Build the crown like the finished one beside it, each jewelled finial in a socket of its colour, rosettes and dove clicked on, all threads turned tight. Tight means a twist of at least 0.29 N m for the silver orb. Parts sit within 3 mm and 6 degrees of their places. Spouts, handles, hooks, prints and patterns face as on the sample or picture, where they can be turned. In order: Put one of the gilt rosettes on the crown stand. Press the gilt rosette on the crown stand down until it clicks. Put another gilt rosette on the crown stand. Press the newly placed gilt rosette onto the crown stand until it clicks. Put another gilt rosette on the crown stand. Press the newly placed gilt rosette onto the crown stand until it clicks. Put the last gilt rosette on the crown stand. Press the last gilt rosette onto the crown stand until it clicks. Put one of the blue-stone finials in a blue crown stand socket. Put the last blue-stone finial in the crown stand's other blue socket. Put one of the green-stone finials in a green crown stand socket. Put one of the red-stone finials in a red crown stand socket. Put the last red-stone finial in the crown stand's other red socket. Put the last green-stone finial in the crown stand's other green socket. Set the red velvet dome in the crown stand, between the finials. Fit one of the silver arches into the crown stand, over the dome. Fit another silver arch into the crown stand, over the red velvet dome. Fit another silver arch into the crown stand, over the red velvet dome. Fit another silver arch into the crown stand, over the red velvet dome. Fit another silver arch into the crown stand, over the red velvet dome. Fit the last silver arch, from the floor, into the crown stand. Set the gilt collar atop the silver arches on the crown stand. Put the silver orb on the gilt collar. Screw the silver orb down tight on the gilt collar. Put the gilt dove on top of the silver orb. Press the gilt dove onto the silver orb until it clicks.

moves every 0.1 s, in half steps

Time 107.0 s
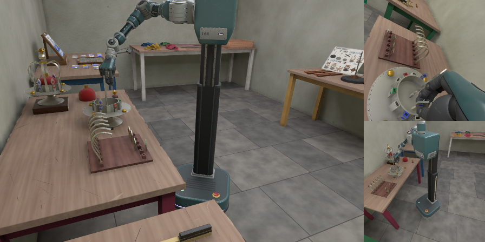C524 R403595583500600493490493401000t515539624i524553625m506554625r490543556l478542551e447498659

hold
hold
hold
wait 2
R501498494
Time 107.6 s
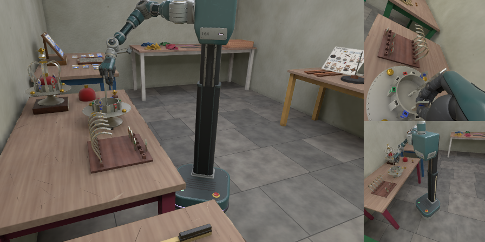C524 R402595583499600493489493401000t515539624i524553625m506554625r490543556l478542551e446497659

hold
hold
hold
R502512498
